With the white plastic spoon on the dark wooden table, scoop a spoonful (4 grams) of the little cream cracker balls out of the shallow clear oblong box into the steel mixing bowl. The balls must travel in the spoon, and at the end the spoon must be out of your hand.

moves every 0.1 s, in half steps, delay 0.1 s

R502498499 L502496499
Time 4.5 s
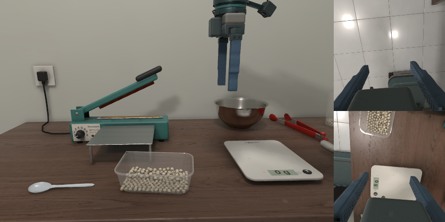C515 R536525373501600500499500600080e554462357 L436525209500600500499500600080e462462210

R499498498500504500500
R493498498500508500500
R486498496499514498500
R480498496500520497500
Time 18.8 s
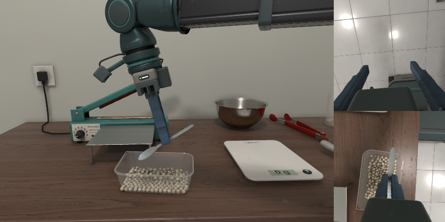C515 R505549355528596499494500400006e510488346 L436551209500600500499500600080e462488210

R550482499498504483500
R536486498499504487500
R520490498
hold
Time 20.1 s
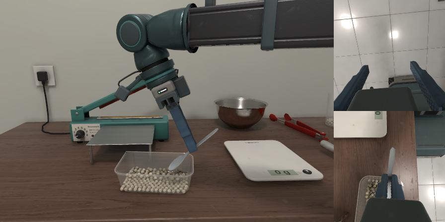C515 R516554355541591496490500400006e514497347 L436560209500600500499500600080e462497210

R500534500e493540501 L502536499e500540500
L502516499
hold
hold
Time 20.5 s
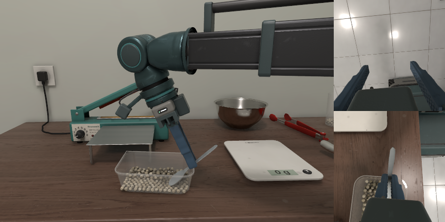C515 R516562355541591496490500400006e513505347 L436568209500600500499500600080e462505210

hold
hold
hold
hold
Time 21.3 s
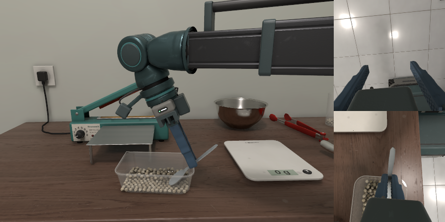C515 R516562355541591496490500400006e513504347 L436567209500600500499500600080e462504210

R479504500499500508500
R472506501501500510500
R467506502501500513500
R466508501502500514500
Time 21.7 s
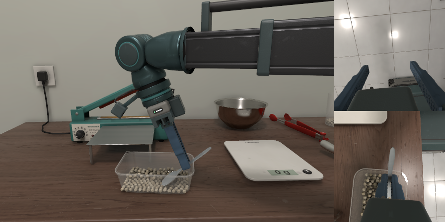C515 R512563355536593496490500400006e512504347 L436567209500600500499500600080e462504210

R467508502503500516500
R469508504502500517500
R469506504500500516500
R469504504502500514500
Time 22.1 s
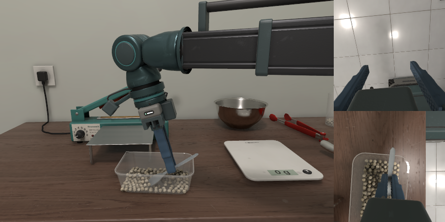C515 R505565356526597497490500400006e511504347 L436567209500600500499500600080e462504210

R470504502502500514500
R477504501503500519500
R490504501503500521500
R500502500503500524500
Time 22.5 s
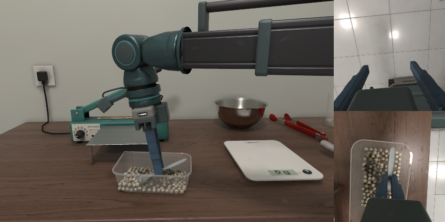C515 R498567356515599498490500400006e512504347 L436567209500600500499500600080e462504210

R502500499503500527500
R503496500503500527500
R503492500503500527500
R500490500504500526500
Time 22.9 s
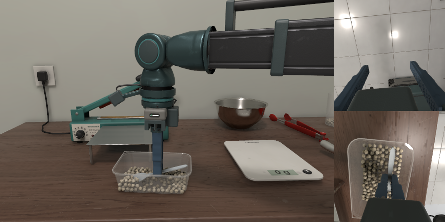C515 R498567356496600500490500400006e523504345 L436567209500600500499500600080e462504210

R499488498504500526500
R500484500503500527500
R500482500503500527500
R500480500503500524500
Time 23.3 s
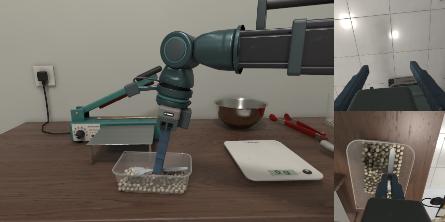C515 R498566356477597502490500400006e534504343 L436567209500600500499500600080e462504210

R500482500503500521500
R500484500502500514500
R500490500501500507500
R500494500500500503500
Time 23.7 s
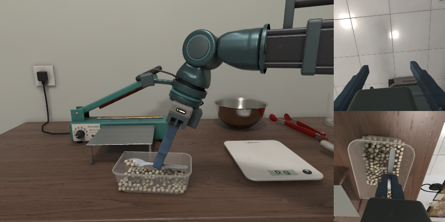C515 R497563356462593503491500400006e542504342 L436567209500600500499500600080e462504210

hold
hold
hold
hold
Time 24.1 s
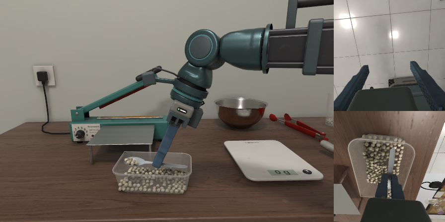C515 R497562356461592503491500400006e543504342 L436567209500600500499500600080e462504210

hold
R502488499e499490498 L502486499e500490500
R502470499e499474498 L502470499e500474500
R503454500e502460499 L502454499e500460500
R503444500e504454499 L503444500e500454500
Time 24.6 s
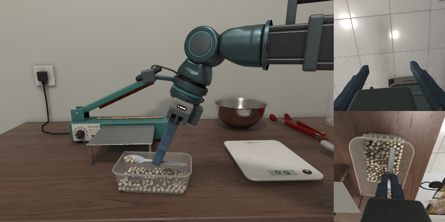C515 R497560356461592503491500400006e543502342 L436565209500600500499500600080e462502210

R502440499e507454499 L501440502e500454500
R502440499e506456498 L500440500e500456500
R502448499e500456500 L502444499e500456500
R502460499e493460501 L502458499e500460500
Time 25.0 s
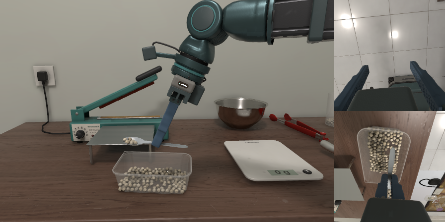C515 R497549356460592504491500400006e544492342 L436555209500600500499500600080e462492210

hold
hold
hold
hold
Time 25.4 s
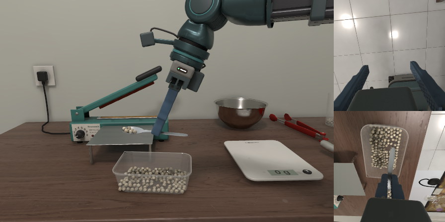C515 R497545356461592503491500400006e543487342 L436550209500600500499500600080e462487210

L503496500
R505496503
R513496512
R523496523
R533496535500498500500
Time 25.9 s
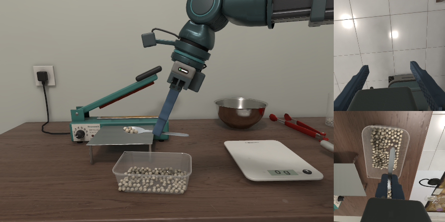C515 R498545357461592503491500400006e544487343 L436550209500600500499500600080e462487210

R547496547
R559498560502498499500
R565498568
R568496571502498499500
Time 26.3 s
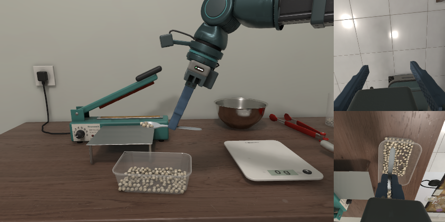C515 R507545367461592503492500400006e551487350 L436550209500600500499500600080e462487210

R568496571
R568496571500498500500
R568498571
R568498571502498499500
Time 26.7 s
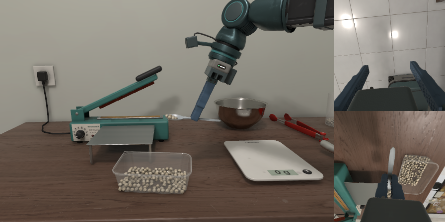C515 R521545383461592502493500400006e562487363 L436550209500600500499500600080e462487210

R568498571
R569498570502498499500
R571498571
R569498572500498500500
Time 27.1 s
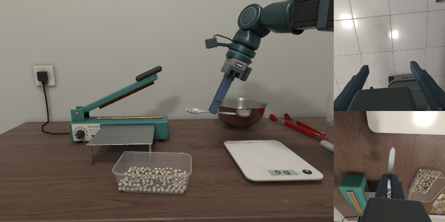C515 R535545398461592502495500400006e572487375 L436550209500600500499500600080e462487210

R568498571500498500500
R568498571502498499500
R566498569502498499500
R566498569
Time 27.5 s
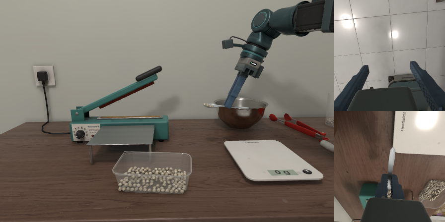C515 R549545413461592501497500400006e583487390 L436550209500600500499500600080e462487210

R568498568500498500500
R568498568502496499500
R566498569500496497500
R566500569
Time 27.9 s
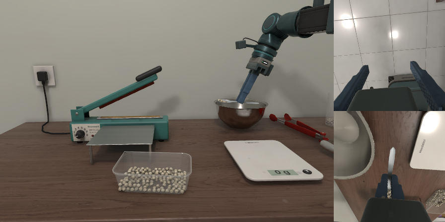C515 R563545428461592501499500400006e593487404 L436550209500600500499500600080e462487210

R566498569500498497500
R568498568
R567500567500498497500
R565502565500498494500
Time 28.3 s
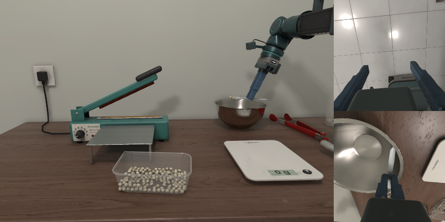C515 R576545444462592500500500400006e604487419 L436550209500600500499500600080e462487210

R560506562501500489500
R547512547501500477500
R532516530501500467500
R520514520501500462500
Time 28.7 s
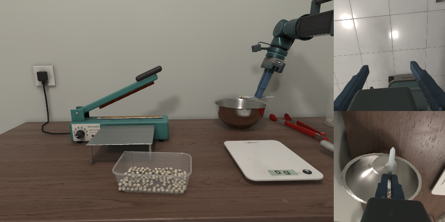C515 R588547456470595500501500400006e609487432 L436550209500600500499500600080e462487210

R512510514501500462500
R505504509501500462500
R501498504501500462500
R496492501501500462500
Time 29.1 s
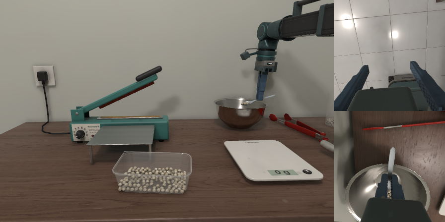C515 R591550460498600500501500400006e597487436 L436550209500600500499500600080e462487210

R492486499501500462500
R490480498499500463500
R490474498499500463500
R490468498500500460500
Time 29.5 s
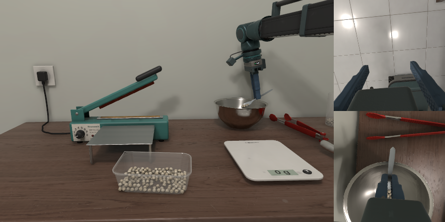C515 R590548461525597501501500400006e581487436 L436550209500600500499500600080e462487210

R487462498500500460500
R486458499499500463500
R485454498499500463500
R485448498501500462500
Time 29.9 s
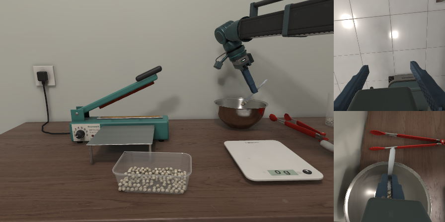C515 R587541461551586501502500400006e564487437 L436550209500600500499500600080e462487210

R485446498501500465500
R489454499499502472500
R493466498500502482500
R499482498501500492500
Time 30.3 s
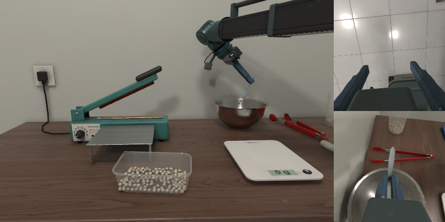C515 R583531461571570501501500400006e550487438 L436550209500600500499500600080e462487210

R500492497
hold
R502496499500500500500
hold
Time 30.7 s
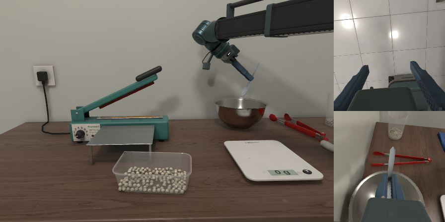C515 R583530461574567501501500400006e548487438 L436550209500600500499500600080e462487210

hold
hold
R495496488500496500500
R484496476500490500500
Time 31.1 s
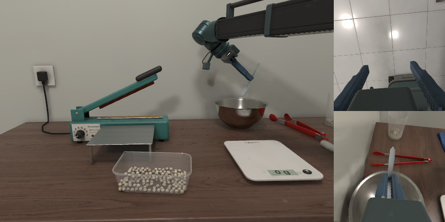C515 R583530461574567501501500400006e548487438 L436550209500600500499500600080e462487210

R474496464500482500500
R466498455500478503500
R454500442500474503500
R446500433500472503500
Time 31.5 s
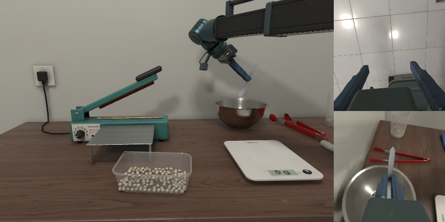C515 R577530454573567509513500401006e544487427 L436550209500600500499500600080e462487210

R442502426500474503500
R444502424498480504500
R444504424498488504500
R444504421498494504500
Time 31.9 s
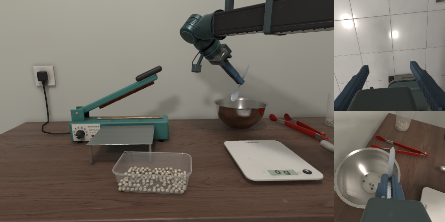C515 R565530439569569522531500405006e537487406 L436550209500600500499500600080e462487210

R447506422497498505500
R446506420498500507500
R446508420498502507500
R446510420497504508500
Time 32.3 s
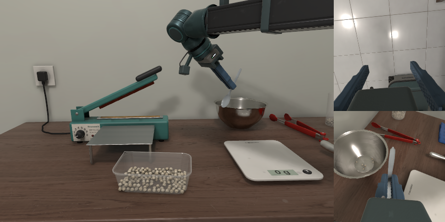C515 R553532423566571524534500406006e529487390 L436550209500600500499500600080e462487210

R448510420495504510500
R448512420496506511500
R448512420496508511500
R448514420495510512500
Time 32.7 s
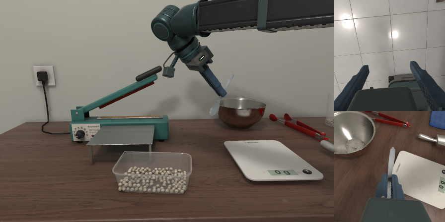C515 R542535405562576520531500405006e522487377 L436550209500600500499500600080e462487210

R449514417496512514500
R451514418496514514500
R452516415495518515500
R450516413496522517500 L502496499
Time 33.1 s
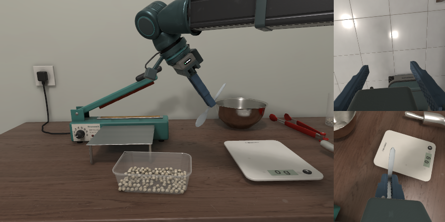C515 R531538388556581514523500403006e516487366 L436550209500600500499500600080e462487210

R450516410496526517500
R453514413499528517500
R459512424498526515500
R467508438498522513500
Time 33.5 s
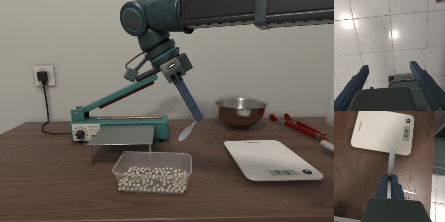C515 R520542370548588503505500400006e512487356 L436550209500600500499500600080e462487210

R477506456499518508500
R485502468501514507500
R494500484
hold
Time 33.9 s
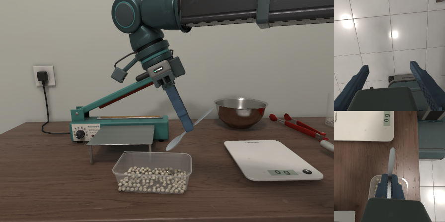C515 R515544359542591497492500400006e511487350 L436550209500600500499500600080e462487210

hold
R502496499
hold
R502500499 L502500499
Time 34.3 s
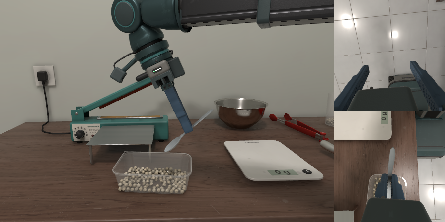C515 R514544359542591496491500400006e511487350 L436550209500600500499500600080e462487210

R503514500e500516503 L502514499e500516500
R503532500e500534503 L502530499e500534500
R502546499e503544500 L502546499e500544500
R500552500e506546500 L503552500e500546500
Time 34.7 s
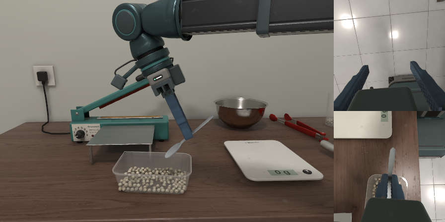C515 R514549359541591496491500400006e511490350 L436555209500600500499500600080e462490210

R502554499e506546500 L503556500e500546500
R503550500e503544500 L501552502e498544501
R502540499e494544502 L500544500e498544501
R500524500e491530502 L502526499e499530498
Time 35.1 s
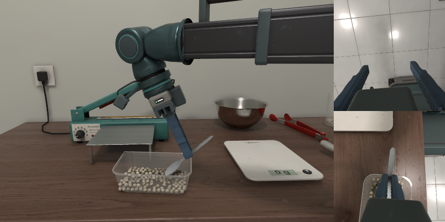C515 R515559359541591496491500400006e512501350 L436565209500600500499500600080e462501210

hold
hold
hold
hold
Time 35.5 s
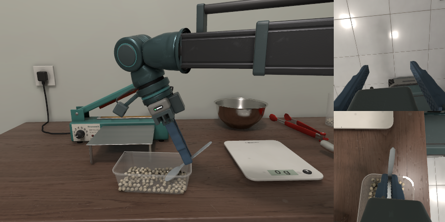C515 R514562359541591496491500400006e511504350 L436567209500600500499500600080e462504210

hold
hold
hold
hold
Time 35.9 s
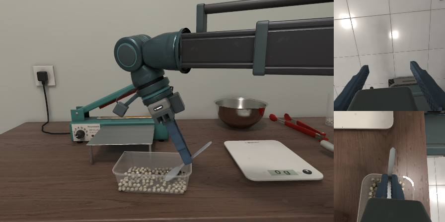C515 R514562359541591496491500400006e511504350 L436567209500600500499500600080e462504210

R496500501500500503500
R486502502501500507500
R476506503502500511500
R470508502502500514500
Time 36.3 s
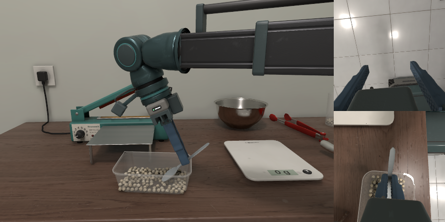C515 R512562359539592497491500400006e510504350 L436567209500600500499500600080e462504210

R467508505502500517500
R466508504500500518500
R466508504502500517500
R466506504502500517500
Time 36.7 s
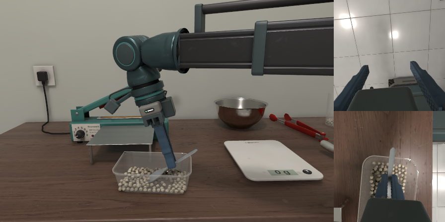C515 R505565360527596497491500400006e510504351 L436567209500600500499500600080e462504210

R464504502500500516500
R467504502500500516500
R479504503502500520500
R493502501504500526500
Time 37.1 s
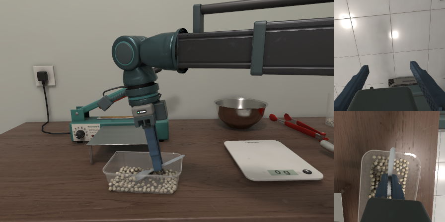C515 R497567361516599498491499400006e509504351 L436567209500600500499500600080e462504210

R503500500504500529500
R504498499504500529500
R502494499503500527500
R502492499503500527500
